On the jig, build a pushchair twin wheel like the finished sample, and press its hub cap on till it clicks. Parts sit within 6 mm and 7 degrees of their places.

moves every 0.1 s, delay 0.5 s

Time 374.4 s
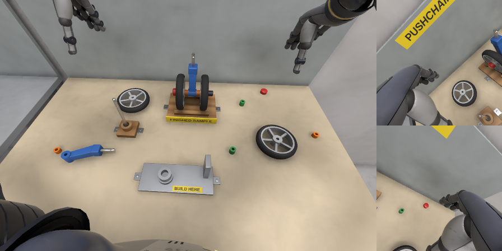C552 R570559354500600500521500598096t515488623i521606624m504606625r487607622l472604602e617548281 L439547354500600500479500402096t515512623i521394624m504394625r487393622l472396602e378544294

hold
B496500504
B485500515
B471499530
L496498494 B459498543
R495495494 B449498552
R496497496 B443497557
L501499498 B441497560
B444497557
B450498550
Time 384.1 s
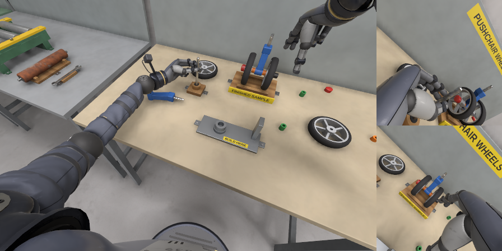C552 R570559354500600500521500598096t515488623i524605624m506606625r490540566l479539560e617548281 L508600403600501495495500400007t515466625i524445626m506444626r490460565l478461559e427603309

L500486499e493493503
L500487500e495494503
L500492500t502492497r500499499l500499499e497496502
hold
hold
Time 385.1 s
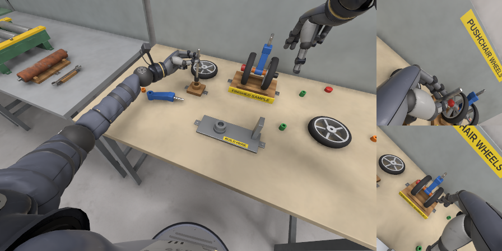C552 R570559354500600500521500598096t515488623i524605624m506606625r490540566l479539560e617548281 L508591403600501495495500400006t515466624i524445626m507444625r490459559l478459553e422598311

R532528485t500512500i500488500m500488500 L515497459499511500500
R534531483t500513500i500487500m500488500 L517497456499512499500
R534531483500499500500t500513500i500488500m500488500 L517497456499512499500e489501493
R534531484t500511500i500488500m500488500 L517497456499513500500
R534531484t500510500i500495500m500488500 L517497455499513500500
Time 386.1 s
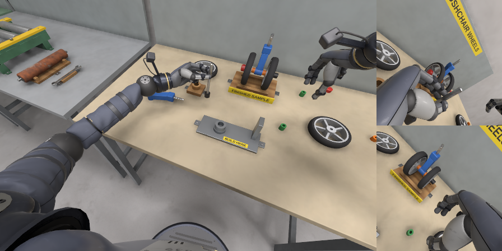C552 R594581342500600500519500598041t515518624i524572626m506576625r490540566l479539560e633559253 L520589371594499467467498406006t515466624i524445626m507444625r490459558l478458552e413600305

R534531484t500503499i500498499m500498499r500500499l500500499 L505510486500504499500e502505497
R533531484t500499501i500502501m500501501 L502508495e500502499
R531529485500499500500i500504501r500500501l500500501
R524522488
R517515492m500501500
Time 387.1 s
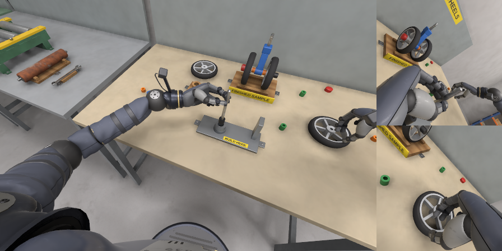C552 R628613326500600500516500599026t515526625i523567625m506567625r490540566l479539560e638557223 L529591346584497446446496416006t515466624i524445626m507444625r490459558l478458552e413603302

L500504501
L500504501
L500504500
L500504500
L500504500
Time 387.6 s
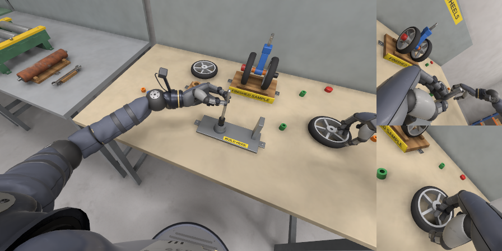C552 R630614325500600500517500599027t515526625i523567625m506567625r490540566l479539560e638557222 L529592346584497446446496416006t515466624i524445626m507444625r490459558l478458552e413603302

L500504499
L499504499
L499504500
L500504500
hold
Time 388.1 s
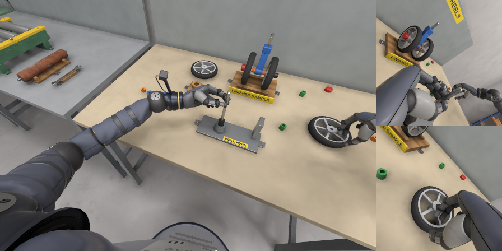C552 R630614325500600500517500599027t515526625i523567625m506567625r490540566l479539560e638557223 L529594346584497446446496416006t515466624i524445626m507444625r490459558l478458552e414604301

L500501500
hold
hold
R499506500 L500502500
R499513500 L500505500
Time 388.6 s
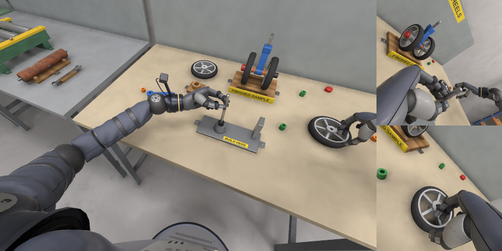C552 R630614325500600500517500599027t515526625i523567625m506567625r490540566l479539560e638557222 L529596346584497446446496416006t515466624i524445626m507444625r490459558l478458552e415606300

R500515500 L500506500
R500513500 L500506500
R500512499
R500511499
R500510500
R500509500
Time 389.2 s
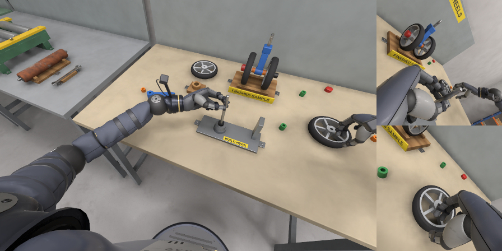C552 R630618326500600500516500599027t515526625i523567625m506567625r490540566l479539560e638559223 L529598346584497446446496416006t515466624i524445626m507444625r490459558l478458552e415607299

R499505500
hold
hold
R500500500
Rt500506499i500497500m500496500 Lt502494499i499504499m499502500r500499500
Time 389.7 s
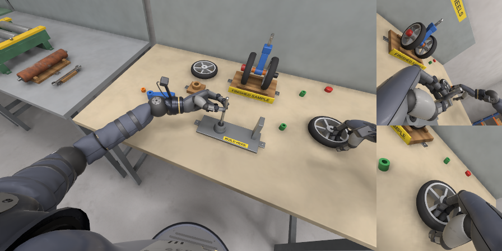C552 R630624326500600500517500599027t515526625i523567625m506567625r490540566l479539560e638560224 L529599346584497446446496416006t515466624i524445626m507444625r490459558l478458552e416607299

Rt500507499i500496500m500495500 Lt501498500i500501500m500501500
Ri500496500m500495500 Lt500501500i500499500m500499500r500501500
Rt500504500i500496500m500495500 Lt500502500i500498500m500498500r500501500
Rt500503500i500496500m500495500 Lt500503499i500497499m500496499
Rt500498500i500495500m501500500 Lt500504500i500495500m500495500
Rt500501500i500499500m500499499 Lt500511500i500486500m500488500r500500503l500501501
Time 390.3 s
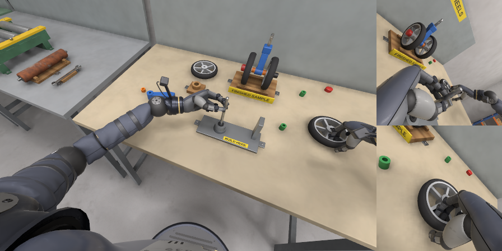C552 R630625326500600500516500599022t515529625i523566625m506565625r490540566l479539560e638560224 L529599346584497446446496416007t515466625i523445626m506444626r490458558l478458552e415607299

Rt500508498i500498499m500496498r500500499l500500499 Lt500508500i500487500m500489500r500501504l501503503
Rt501515495i499496498m499493497r500500497l500500497 Ll500501503
Rt501516495i499494498m499492497l501500497 Ll500501502
Rr500500497 Lr500500502l500500502
Ri499493498m500492497r500500497l501501498
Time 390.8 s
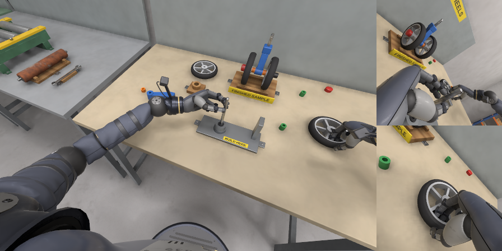C552 R630625326500600500516500599015t515532625i524561626m506561626r490540566l479539560e638560224 L529599346584497446446496416014t515469624i524442626m507440625r491459558l478458552e416607299

R500498500l501500498 L499500500r500500502l500500502
R500489500t502515495r500500497l500500498 L495500503r500500502
R498478500r500500497l500500498 L489500507l500500502
R491472500l500500498 L481501511r499500502
R482471500501499500500i499492497m499491496r500501498l500501498 L476501514500500501500l501500502
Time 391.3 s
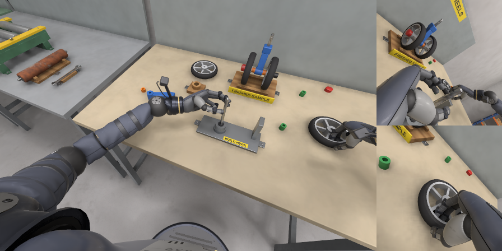C552 R630625326500600500516500599012t515534624i523561625m506560625r490540563l479539557e638560224 L529599346584497446446496416033t515477624i524429626m507429625r491460563l478461556e416607299

R469473501t501515495r500501498l500501498 L478501514502502504500
R459476502501499500500 L482501513505503507500
R454478502501498500500 L480502515508504510500
R454478502502498500500r499501499l500501499 L475504518509506513500
R454478502 L474503519510506514500
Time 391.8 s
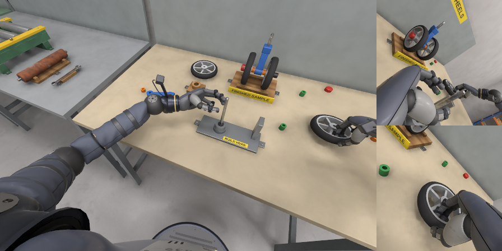C552 R627616325500600500516500599012t516534624i523561625m507560626r490540559l479540553e638558223 L523599350584497446446496416034t515478624i524429626m507429625r490460565l478461559e413606298

R454478502501499500500e497504526 L473503519511506513500e494476516
R454478502501498500500r500502499 L474504519512506513500
R454478501501498500500 L474504519512506513500
R453478501501498500500 L474503519512506513500
R454478502502498500500 L474503518512506513500
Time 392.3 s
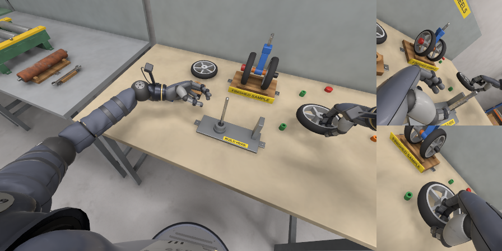C552 R604603326500600503514497599012t515534624i524561625m506560626r490541556l478541551e638560231 L510601358578519441440496420034t515478624i524429626m507429625r490460566l479461560e409596305

R454478502 L474504518512506512500
R454478501501499500500 L474504518512506512500
R453479501501498500500 L474504518513506512500
R453480501501498500500 L474504517514506512500
R452483501502498500500 L475504517514506511500
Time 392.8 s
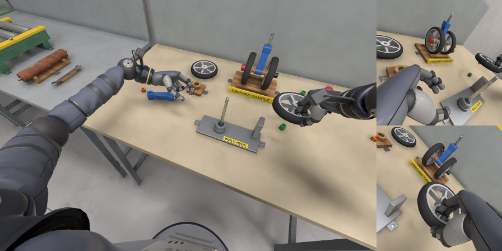C552 R578590327501600505511495599012t515534624i524561625m506560626r490543556l478542551e633563250 L495605369563550440432498427034t515478624i524429626m507429625r490460566l479461560e408585312

R451487501502498500500e469485541 L475504517513506511500
R452491502e469479537 L474504517513506511500
R456495502501499500500e472475530 L474504517514506510500
R469503500502499500500e481484518 L474505517515506510500
R484509499501499500500 L475505516515506510500
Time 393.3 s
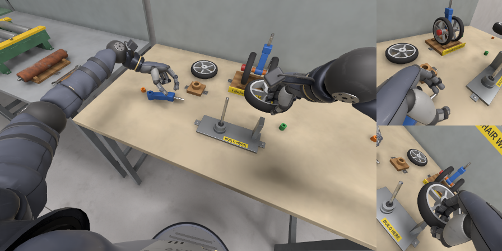C552 R552579328501600507508493599012t515534624i524561625m506560626r490543556l478542551e620560276 L480608379542576450425498434034t515478624i524429626m507429625r490460566l479461560e409578317

R495507499t501514495m500490495 L476505516515506509500
R499503500 L476504516515506509500
L474504516515506509500
L475505515514506508500
L480505512511504506500e494497498
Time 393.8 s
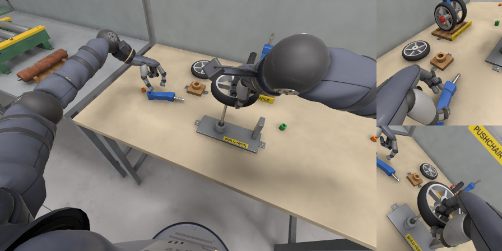C552 R531578329501599510506490599012t515534624i524561625m506560626r490543556l478542551e607552290 L464612390520593469418499443034t515478624i524429626m507429625r490460566l479461560e409573318

L487503508508503504500e494497498
L494501504
hold
hold
R499502499502500499500
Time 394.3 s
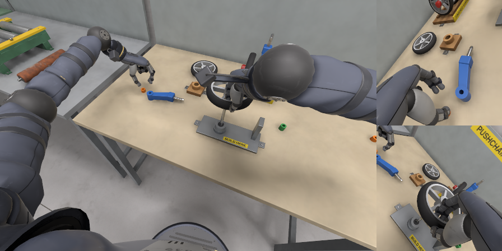C552 R530579329501600510505490599011t515534624i524561625m507560625r490543556l478542551e606553290 L450615399502600495412500453034t515478624i524429626m507429625r490460566l479461560e406571317

R498504498503500498500
R498504498
R499504499501500499500
R500504500
R500503500
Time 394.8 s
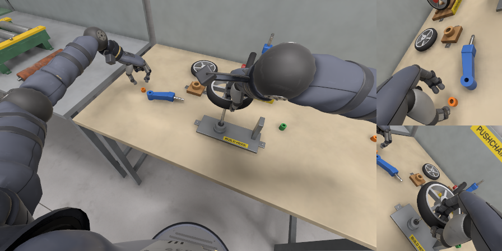C552 R530579329501600510505490599011t515534624i524561625m507560625r490543556l478542551e606553290 L447615401500600500411500455034t515478624i524429626m507429625r490460566l479461560e405570317

R500503500 L500500500501500500500
R500504500
R500504499
R501504499
hold
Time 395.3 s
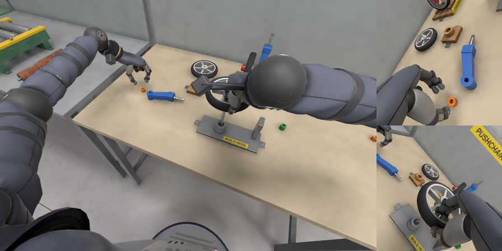C552 R529581329503599513505487599011t515534624i524561625m507560625r490543556l478542551e606553291 L447615401500600500411500455034t515478624i524429626m507429625r490460566l479461560e405570317

R500501500
hold
hold
R500509500 L500506499
R500520500 L501513499
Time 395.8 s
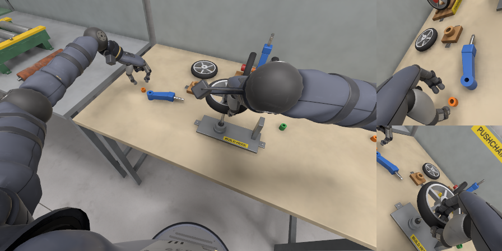C552 R529583329503599513505487599011t515534624i524561625m507560625r490543556l478542551e606555290 L447615401500600500411500455034t515478624i524429626m507429625r490460566l479461560e405571317

R500525500 L501515500
R500527500501500500500 L500513500
R500527499 L500512499
R500527499 L500511499
R500527500 L500509500
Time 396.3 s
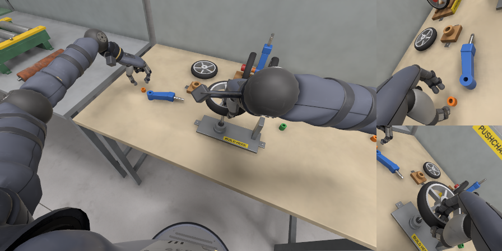C552 R529588329503599512505487599011t515534624i524561625m507560625r490543556l478542551e606557290 L447618401500600500411500455034t515478624i524429626m507429625r490460566l479461560e405572317

R500527500t502514496m499489495 L501509500
R500525500
R500521500
R500515499
R500510499
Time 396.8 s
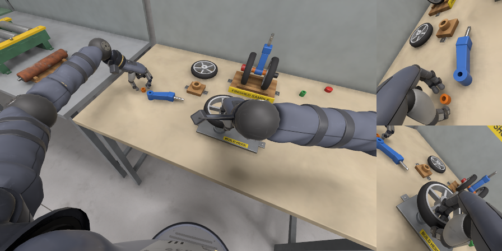C552 R529604329503599513505487599011t515534624i524561625m507560625r490543556l478542551e607565288 L447625401500600500411500455034t515478624i524429626m507429625r490460566l479461560e406575316

L500500500
R501502501
hold
hold
hold
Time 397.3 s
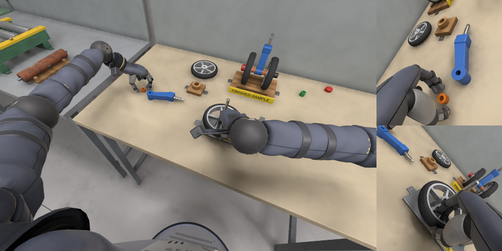C552 R529614329503599513505487599012t516533624i524560625m507559625r490543556l478542551e607571286 L447626401500600500411500455034t515478624i524429626m507429625r490460566l479461560e407575316

L500500500
R500500500t500508498i499496499m499495498 Lt500495500i500506500m500505500
Rt500501500i500500501m500499500
Rt500499500i500502500m500501500 Lt500495500i500506500m500505500
Rt500497500i500503500m500502500 Lt500496500i500506500m500505500
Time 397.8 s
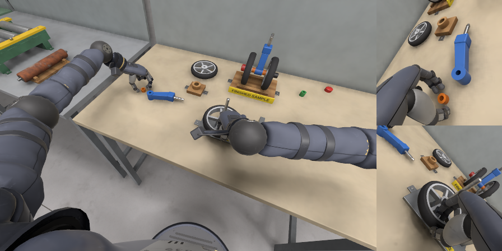C552 R529614329503599513505487599012t516533624i524560625m507559625r490543556l478542551e607571286 L447626401500600500411500455034t515478624i524429626m507429625r490460566l479461560e407575316

R500500499t500496500i500504499m500503499 Lt500496500i500506500m500505500
Rt500496500m500504500 Lt500496500i500506500m500505500
Rt500498500i500501500m500503500 Lt500496500i500506500m500505500
Rt500499500m500503500r500498504l500499503 Lt500501500i500501499m500505500
Ri500500501 Lt500498500i500503499m500501500
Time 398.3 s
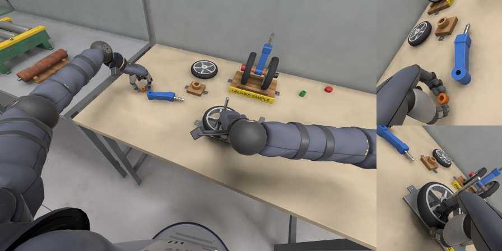C552 R529614329503599513505487599016t516531624i524563625m507561626r490543556l478542551e607571286 L447626401500600500411500455021t515472624i524436626m507435625r490460566l479461560e407575316

Ri500501500r500498507l501498506 Lt501492498i499504499m499501499r500500499l500500499
Rt499499500m499501500l500499503 Lr500500497l500500497
Rr500500504l500500503 Li499505499m500502499
R500493500r500500502l500500502 L500494500r500500497l501500497
R500483500r500500502 L500484500r500500497
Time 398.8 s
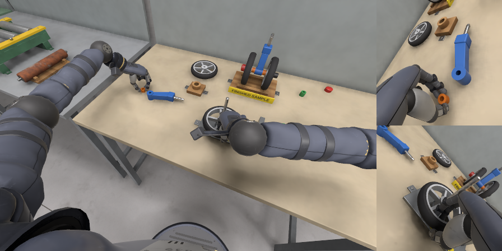C552 R529614329503599513505487599023t516528624i524565625m507566625r490541559l478541553e607571286 L447626401500600500411500455016t515472625i524441626m507441626r490460566l479461560e407575316

R500470500r500500502 L504475497l500499498
R500458500l501500501 L511472493500501500500
R504454499e500478504 L520474486500502500500r500499499
R511457499499500500500 L530478479500503500500
R523467499498500500500l500499501 L537480474499503500500e493495497
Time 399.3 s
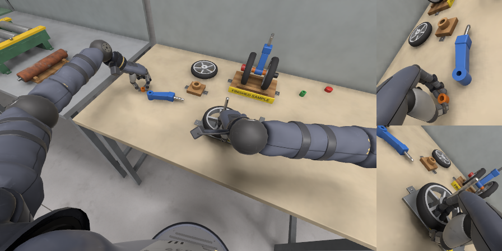C552 R529612329503599513505487599024t515527624i524566625m506567625r490541564l478540558e607570286 L447624401500600500411500455014t515470625i524441626m507440625r490460563l479461556e407575316

R538481498498500500500 L540480473499503500500e496494499
R548491497498500501500 L540480473500504500500e500496501
R551494497497500501500 L540481473500504500500e503496503
R550495497497500501500 L539481473500504500500r500499499l501500499
R549494497498500501500 L538481474500504500500
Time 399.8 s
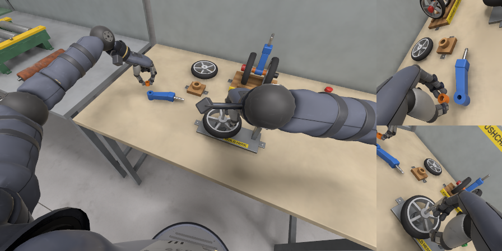C552 R535589329503599512505488599025t515527624i524566625m506567625r490541566l479540559e611558286 L460610392500600500409500458014t515470625i524441626m507440625r490459560l478460555e402571315

R549494497498500500500 L538481474499503499500
R549494497497500500500 L538481473499503499500
R549494498497500501500 L539481473500504500500
R549494498498500501500 L539481474500504500500
R549494497498500500500 L538480474500504500500
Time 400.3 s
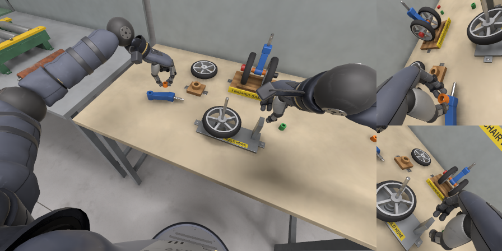C552 R561585327501600507505493600025t515527624i524566625m506567625r490541566l478539560e630555261 L482599377499600501406500465014t515470625i524441626m507440625r490459560l479459554e404569317

R547494497498500500500 L538481473500503500500e523490512
R540495498498500500500 L538481474500503499500e525488512
R530496498498500500500 L538481474499504499500
R518498499 L538482474499504500500
L537482475500503500500
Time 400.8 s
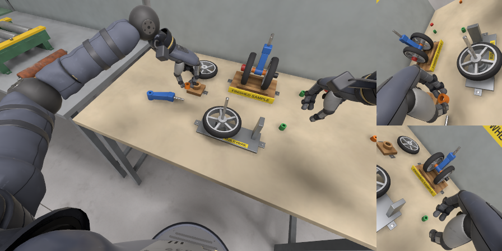C552 R586582325500600503505497600025t515527624i524566625m506567625r490541566l478539560e637553242 L501590364500600500405500470014t515470625i524441626m507440625r490459560l479459554e411567321

L529488479500502500500
R499499500 L518500487500502500500
L509506494
hold
hold
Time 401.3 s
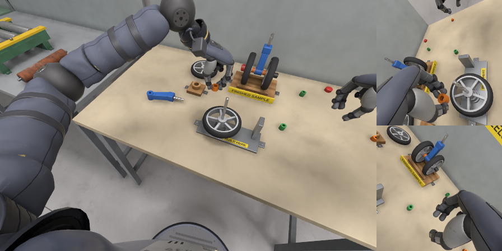C552 R603580324500600500505500600025t515527624i524566625m506567625r490541566l478539560e638551231 L523579349500600500403500477014t515470625i524441626m507440625r490459560l479459554e426561328

hold
hold
L500504500499500498500
L499508501498500497500
L499508501499500497500
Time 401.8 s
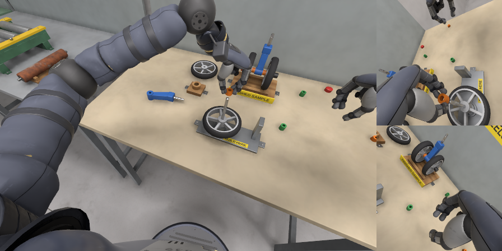C552 R603580324500600500505500600025t515527624i524566625m506567625r490541566l478539560e639551231 L530579344500600500402500479014t515470625i524441626m507440625r490459560l479459554e434560329

L500506500499500498500
L500505500
L500504500
L500504500
L500504500
L500504500
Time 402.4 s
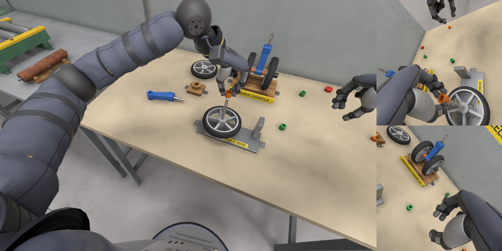C552 R602580324500600500505500600025t515527624i524566625m506567625r490541566l478539560e639551231 L530582344504600498402503479014t515470625i524441626m507440625r490459560l479459554e432564328

L500504499
L500503499
hold
hold
hold
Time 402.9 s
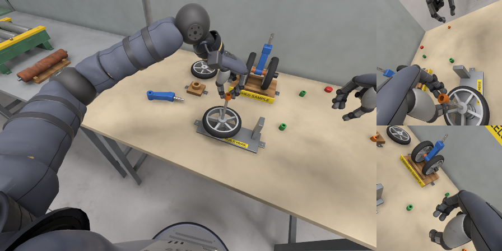C552 R602580324500600500505500600025t515527624i524566625m506567625r490541566l478539560e638551231 L530584345504600497402503479014t515470625i524441626m507440625r490459560l479459554e432565328

L500509500
L500519500
L499524500
L499525500
L499527500
L500527500t502493499i499506498e496510496
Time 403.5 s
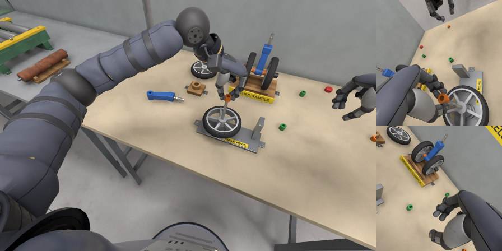C552 R602580324500600500505500600025t515527624i524566625m506567625r490541566l478539560e638551231 L530585344504600498402503479014t515470625i524441626m507440625r490459560l479459554e431565328

L500523500
L499519500
L499514500t502492498
L500510500
hold
